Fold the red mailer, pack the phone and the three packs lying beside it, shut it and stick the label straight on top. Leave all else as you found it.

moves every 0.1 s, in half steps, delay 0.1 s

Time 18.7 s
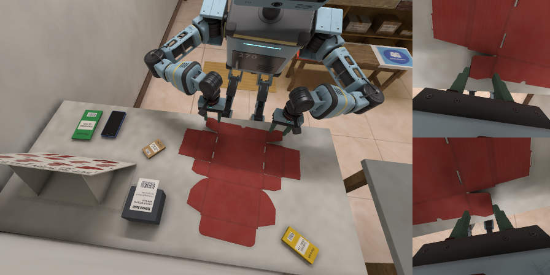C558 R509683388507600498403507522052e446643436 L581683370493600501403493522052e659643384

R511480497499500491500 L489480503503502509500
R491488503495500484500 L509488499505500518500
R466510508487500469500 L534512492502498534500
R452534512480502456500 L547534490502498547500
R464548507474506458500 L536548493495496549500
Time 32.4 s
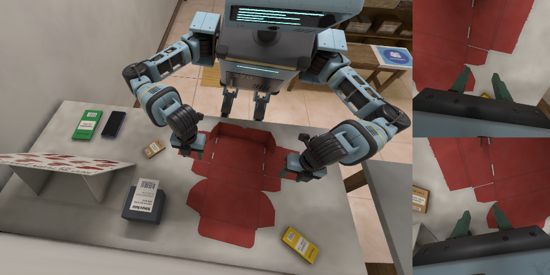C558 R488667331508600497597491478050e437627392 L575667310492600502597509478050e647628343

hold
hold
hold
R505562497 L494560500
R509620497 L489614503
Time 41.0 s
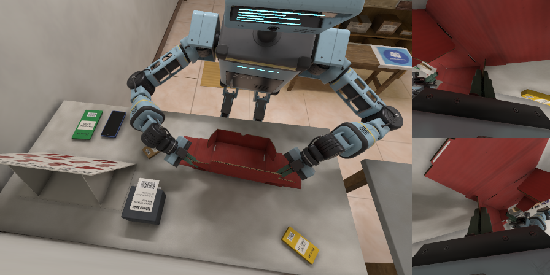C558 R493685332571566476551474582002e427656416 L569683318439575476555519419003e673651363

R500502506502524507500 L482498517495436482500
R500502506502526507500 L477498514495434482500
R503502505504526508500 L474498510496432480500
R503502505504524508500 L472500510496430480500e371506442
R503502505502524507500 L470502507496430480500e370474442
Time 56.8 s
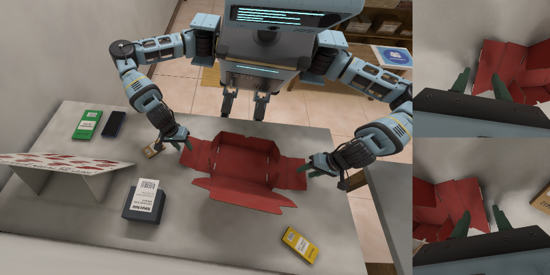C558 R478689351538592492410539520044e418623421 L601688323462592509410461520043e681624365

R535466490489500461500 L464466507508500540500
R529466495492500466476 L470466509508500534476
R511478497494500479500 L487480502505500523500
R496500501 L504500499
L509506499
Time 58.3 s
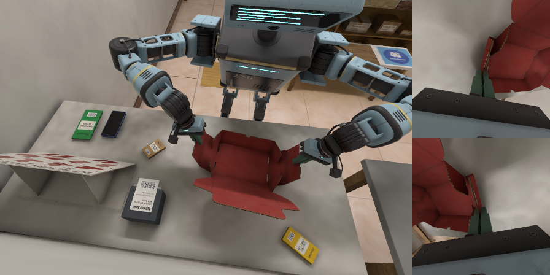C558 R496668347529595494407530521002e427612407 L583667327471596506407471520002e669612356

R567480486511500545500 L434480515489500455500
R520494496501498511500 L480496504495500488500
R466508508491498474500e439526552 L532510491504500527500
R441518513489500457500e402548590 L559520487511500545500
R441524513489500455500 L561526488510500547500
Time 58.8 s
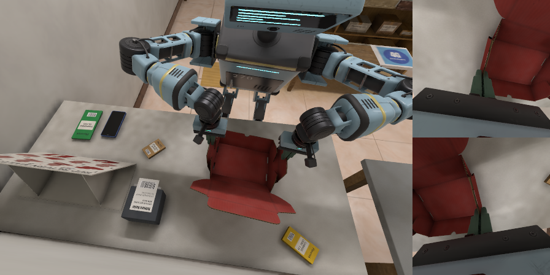C558 R504665346510599498403510521002e438604395 L575664328491600502403490522002e654604349

R444530510489500457500 L553532485511500545500
R451536509490500459540 L546536487510500541540
R469524505494500473540 L530524493507500525540
R489508503499500491540 L511508497501500509540
R500500500500500500527 L500500500500500500527
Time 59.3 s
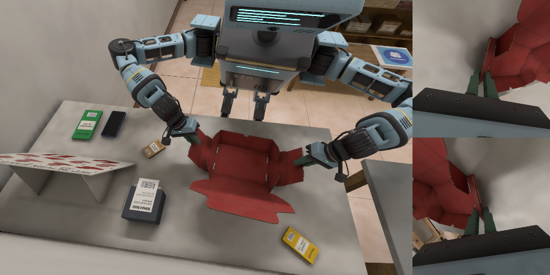C558 R491672349546588490414547519019e420619417 L588671326454588510414453519019e677619362

R500502500
hold
hold
hold
R493470502 L516478497
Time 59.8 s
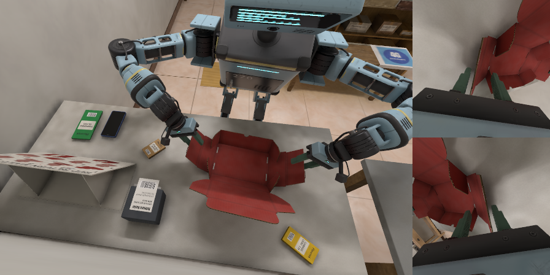C558 R491672349546588490414547519046e420619417 L588671326454588510414453519046e677619362

R486444504 L532454493500500500540
R477444505 L529448495500498500540e513482517
R471466505501500498500 L516456497501494498540e504480508
R454492498499500491500 L498462499507470485540e489470494
R441512494497500484468 L485468501514442471527e471456480
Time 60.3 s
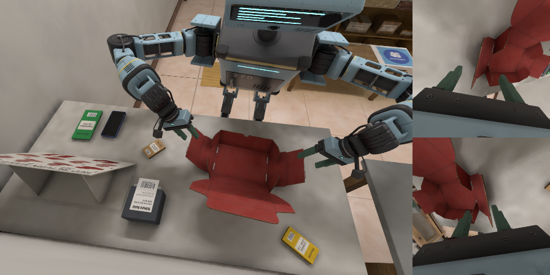C558 R485662350547588490414548519046e419616420 L594661324455589509412455515090e680616365

R440526491495500477500 L469470505516428463500
R446538493493500475500 L460474508516426463500
R461552496493500470500 L455484509515424467500
R475560500493500470500e493534529 L456494507512420470500
R487542502496502480500e496520518 L456510507507414477500
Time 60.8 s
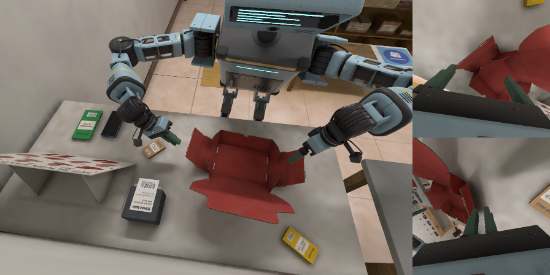C558 R472672348566574486428568516014e416625430 L584654326483598502415486449110e666603357

Re499502504 L454526506501412484500
L450542505498410487500e430478476
L451548503497414489500e428480477
R498500499 L468532502498446493500
hold
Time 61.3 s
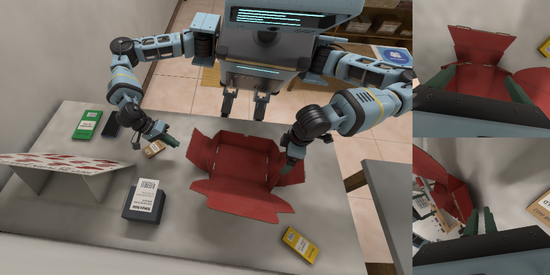C558 R471675348570569484432572516014e415627432 L572663327499600496475496403110e647595349

hold
L502500501499500502500
hold
hold
L503528499502500501500
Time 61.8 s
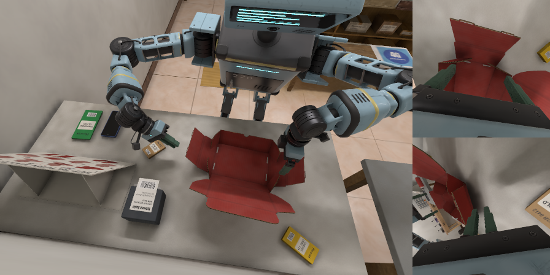C558 R471675348570570484432572516014e415627432 L571664327499600495478495403110e645595349

R504504499498500499500 L507552498503500499500
R520522498497500495500 L505552497
R537536495499500491506 L501532498
R549524492497500489500 L500516500
R554496488498500487514 L499508502500500500471
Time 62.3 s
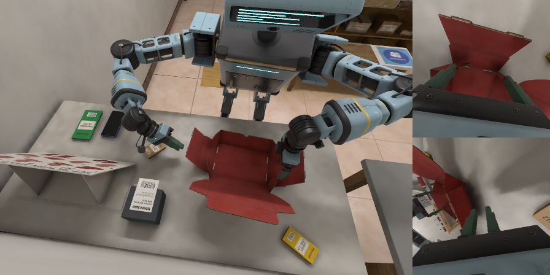C558 R475680348572567483435574515020e416629430 L572673327500600496478496403109e645600347

R554472488498500487500 L494510506499500502500
R552460489497500489518 L486514510497500501460
R554464488497500489500 L482516511497500501465
R559476485497500489521 L480518510500500500460
R564490485497500491500e510500470 L480522510504500499472
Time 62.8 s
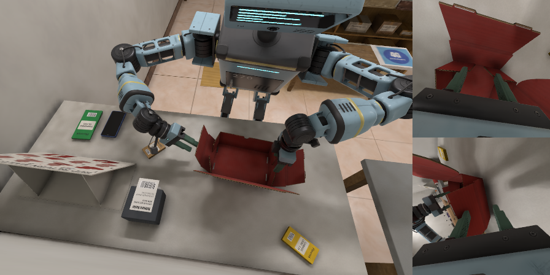C558 R491673344580557482444582513058e417630425 L569675329499600494478494403053e643600346

R561500486498500493500 L478526510511500497471
R539502489499500496500 L478526510518500497500
L479524508520500496500e466516487
L483522507514500496504
L491522503
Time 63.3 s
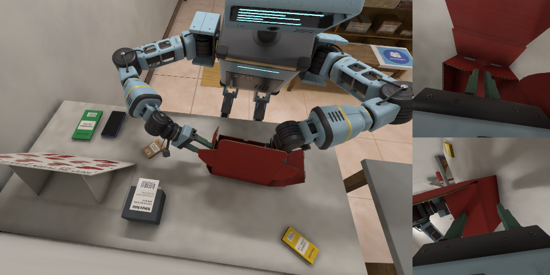C558 R501672342582553481448585512069e419631419 L563679331501600507478507403016e636603343

L497520501
hold
hold
hold
hold
L504516501
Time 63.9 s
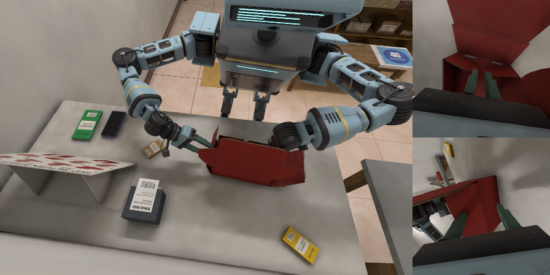C558 R501672342583553481448585512069e419630419 L562679331501600507478507403018e634603343

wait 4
R503502497
hold
hold
R501502498500500500500
hold
R503502497500500500503
R524504491
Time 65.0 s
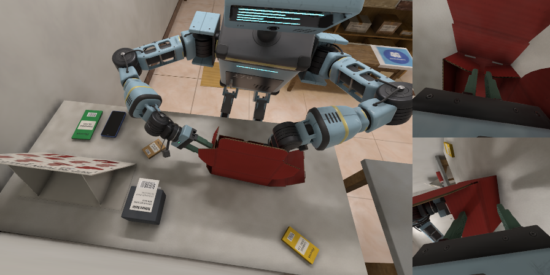C558 R502673342583553481448585512069e419631419 L562679331501600507478507403018e634603343

R545506483499498502500
R556512482501498509500
R553516485503500518492
R538518493499502537500
R521520498492504556491e530412453
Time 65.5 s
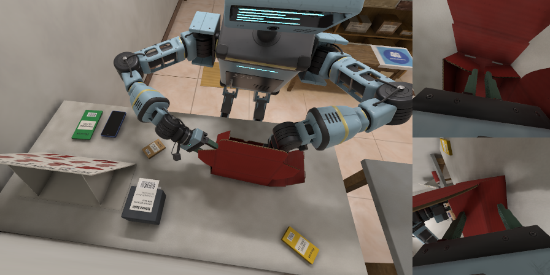C558 R512675339579558482443581512065e423629410 L562679331501600507478507403018e634603343

R512520502484506562500e537394457
R508524502480508563490e548396456
R501522503476512562500e554414456
R498518499475516559490
R492520498474520557490
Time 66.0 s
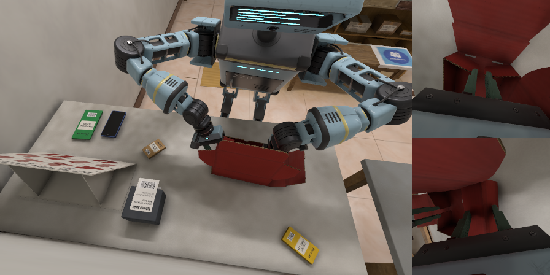C558 R514679340537587466410542508047e434605399 L562679331502600507478507403019e634603343

R493526496473522552490
R487538496477522545474
R486546498483518534500 L504516501
R487540500492510518500 L502510501
R487540500 L502502501
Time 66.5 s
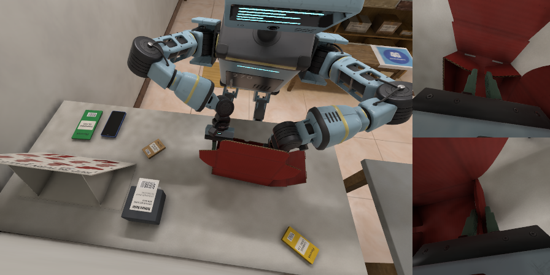C558 R512684339491582443402503520017e452600385 L562679331501600506478506403019e634603343

R488532498504502501500 L499502502
R489532501
R492532499
R491536501504500501496
R492536499502500501504
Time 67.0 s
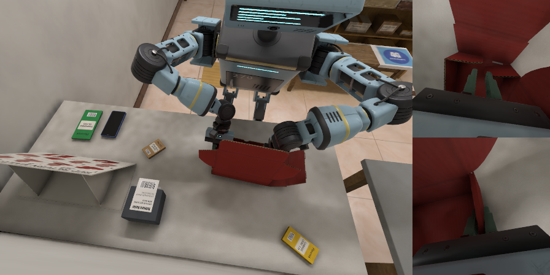C558 R511689339488581443402501522013e453603383 L563678331502600507478507403020e634603343

R492532498498498499507
hold
R492526498495498503504 L501504498
R492528498
R493530496
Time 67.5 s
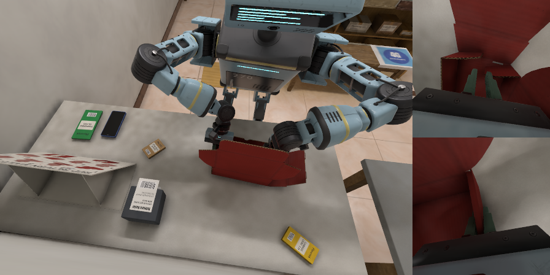C558 R510690340488583446403500522010e453603383 L563679332502600507478507403019e634603343

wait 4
R493532496496498501510
R495534496
hold
R495534496496498501495
R493534496496498501495
R493534496496498501495
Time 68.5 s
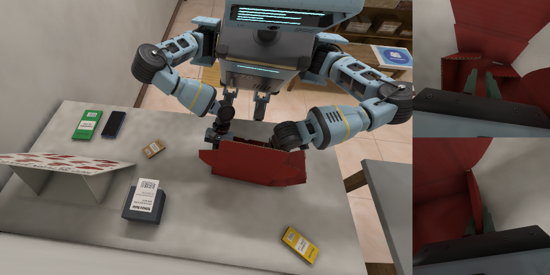C558 R510690340488583446402500522009e453603383 L563678332502600507478507403020e634603343

hold
hold
R495522496496498501510
R495510496496498501504e503502499
R497498497
R495490496
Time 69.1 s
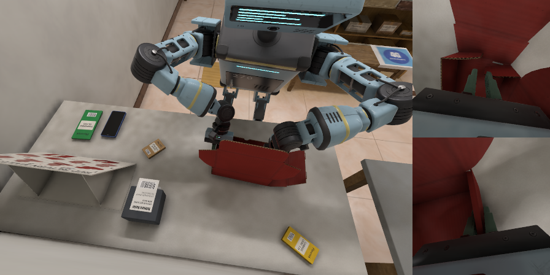C558 R510690340488583446402500522013e453603383 L563679331502600507478508403019e634603343

R495500496495500503500
R496516499
R496528501
R496534501500500500497
R494534500
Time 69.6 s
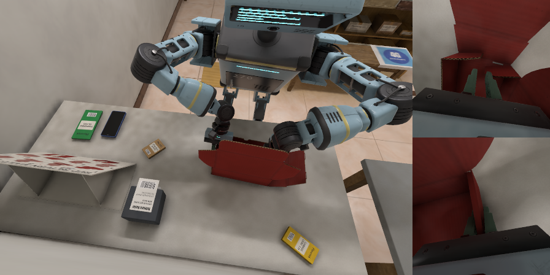C558 R510690339488583445402501522013e453603383 L563678332502600507478508403019e634603343

hold
R492530498494500504497
R492528498 L498504499
R494530498
R494532498
R494532498495500503497
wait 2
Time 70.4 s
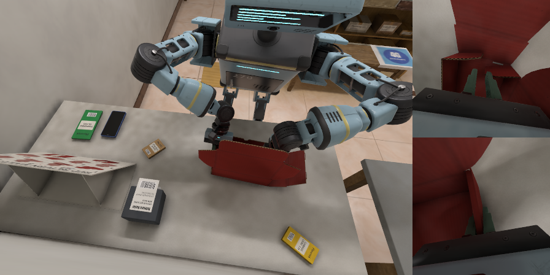C558 R510691340488583446402500521009e453603383 L563678332502600507478507403020e634603343

R499502497500500500500
hold
R499502496496500501505
R499502497
hold
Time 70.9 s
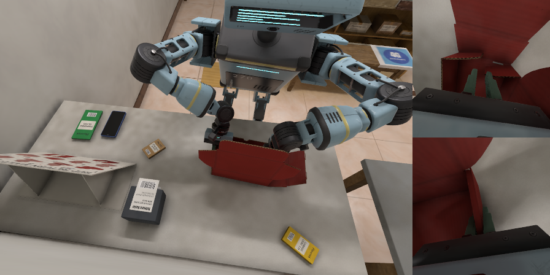C558 R510691340489585448402500521009e452603383 L563678331502600507478508403020e634603343

R500500500500500500500
hold
hold
hold
R501500498498500499510
hold
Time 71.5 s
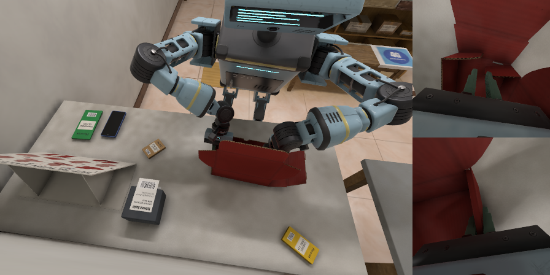C558 R510691340489585449402500521009e452603383 L563679331502600507478508403019e634603343

hold
hold
hold
R498504499499500502490
hold
hold
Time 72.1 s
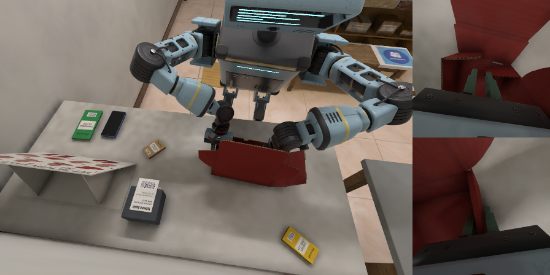C558 R510690340489585448402500521011e452602383 L563679331502600507478508403019e634603343

hold
R496520499493502502497
R494534498489502503500
R494536500
R493536502496502501505
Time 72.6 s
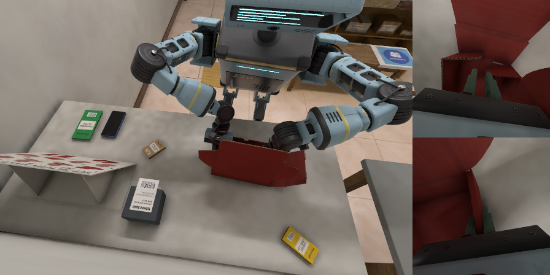C558 R510690339488583445402500521009e453603383 L563678332502600507478507403020e634603343

hold
hold
hold
hold
R494534500495500503510
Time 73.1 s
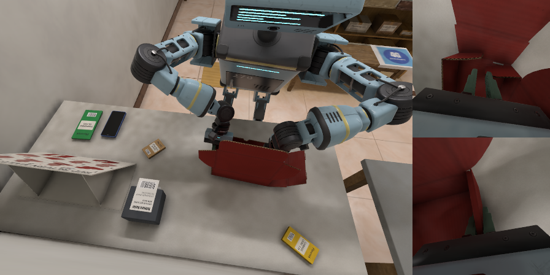C558 R510690339488583445402500521009e452603383 L563679332502600507478508403020e634603343

hold
R494532500495500503500
hold
hold
R492530499492502504490
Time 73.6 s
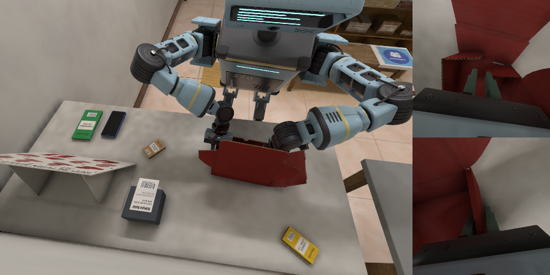C558 R510691340489584447402501521019e452603383 L563679332502600507478508403019e634603343

hold
hold
R494518498492500506503
R494506498
R496494499
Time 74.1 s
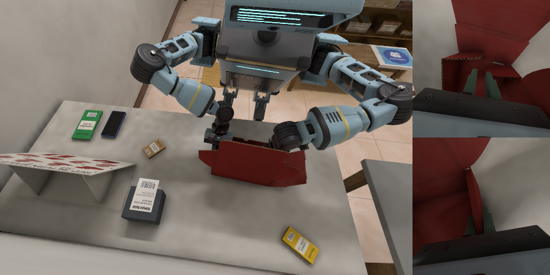C558 R510691340489584447402501521011e452603383 L563679332502600507478508403019e634603343

R496490499
R496500499
R496514499
R496526501
R496534501499500502496
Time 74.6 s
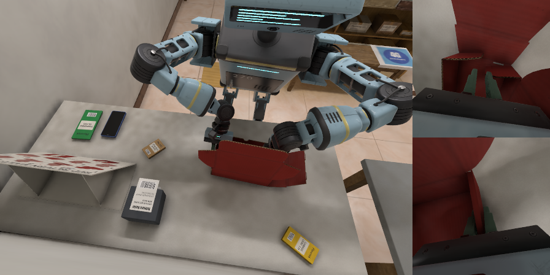C558 R510690339488582444402500521013e452603383 L563679332502600508478508403019e634603343

R494534500e505514491
R494532500497502501500
hold
hold
hold
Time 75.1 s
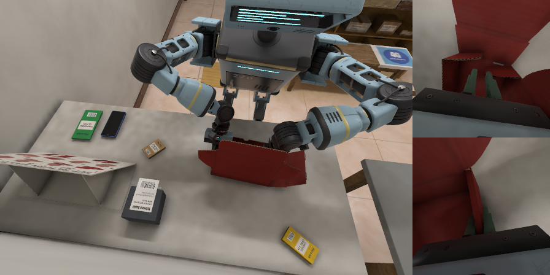C558 R510691340488583446402500522010e452603383 L563679332502600507478508403019e634603343

R494528498495500503497
R494530498
hold
R494532498
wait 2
R499502497500500500500
hold
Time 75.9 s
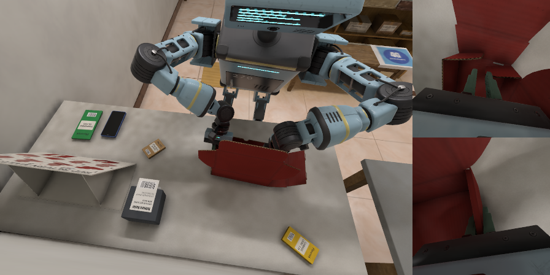C558 R510691340488584446402500522009e452603383 L563679332502600507478508403020e634603343

hold
hold
R500500500500500500500
hold
hold
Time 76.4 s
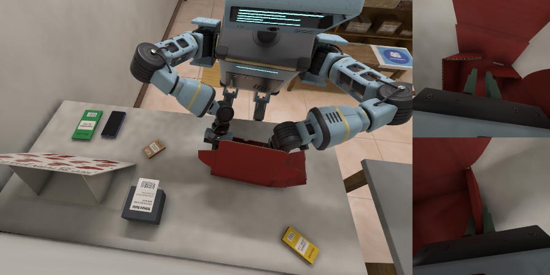C558 R510691340489585449402500521009e452602383 L563679331502600507478508403019e634603343

hold
hold
R501500498497500501503
hold
hold
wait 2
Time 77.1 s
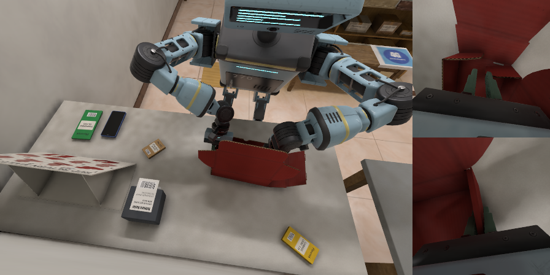C558 R510690340489585449402500521012e452602383 L563679331502600507478508403019e634603343

R498504499498500499497
hold
hold
R496526499497502501500 L509500499
R492548499493502502500 L516496497
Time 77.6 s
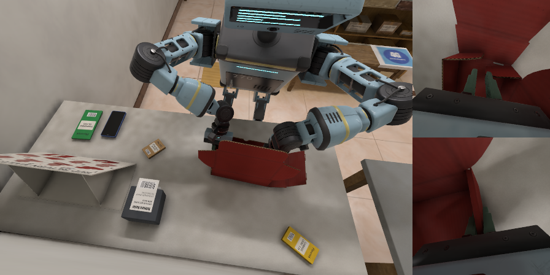C558 R510690340489585448402500521009e452602383 L563679331502600508478508403020e634603343

R491556501493502502500 L513484494
R491560501492502504500 L506476494
R497504495500500500500 L497502495
hold
R497502489
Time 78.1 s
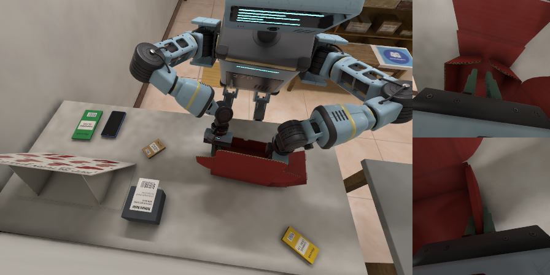C558 R510690339490586450402501521010e451603384 L565677331502600508478508403019e637603344

hold
hold
L500502500
R499506502 L500502500
R499504502
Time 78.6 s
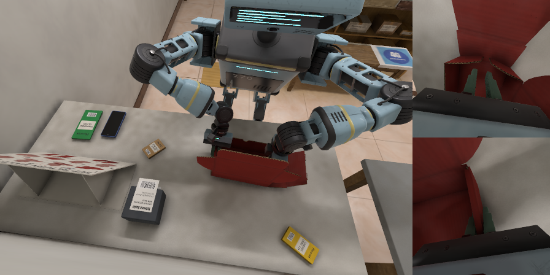C558 R510690339489585448402501522010e452603384 L565677331502600508478508403019e637603343

R498502499
L501498498500500500518
R498500499496500501500 L506488496497498501500
R498496499493498502500 L513478492493498502500
R498494499491498503500 L523486488491498503500
R499494497491498503500 L527502488489496503500
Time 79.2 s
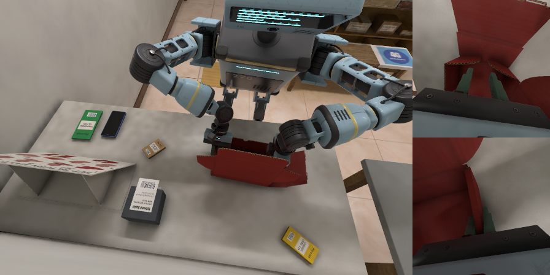C558 R510690339489584446402501521010e451603384 L566675330501600505479506402037e639602344

R501496498 L519518493
L507524498498500499496
L496520501500500500500
L486512504500500500493
R500500500498498499500 L482510505
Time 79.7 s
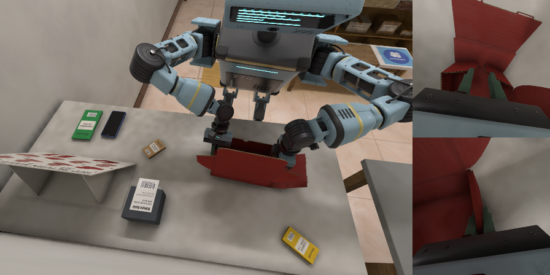C558 R509689339488582444402500520009e452603383 L570677328500600500481500402033e643603345

L482510505
L482514505e480496496
L484516505502500501497e480498496
L486518504e481506494
L488518505e487510494
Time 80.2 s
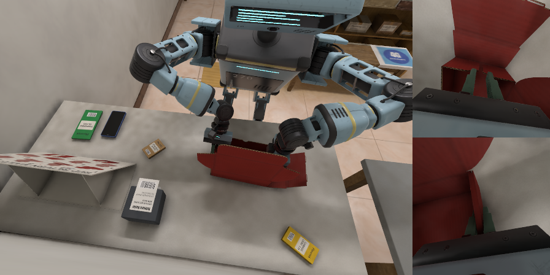C558 R509689339489581443402500520009e452603384 L566678329500600500481500402024e638602344

L493518502e491510495
hold
hold
hold
R497512501500500500500
R497522503500502500500
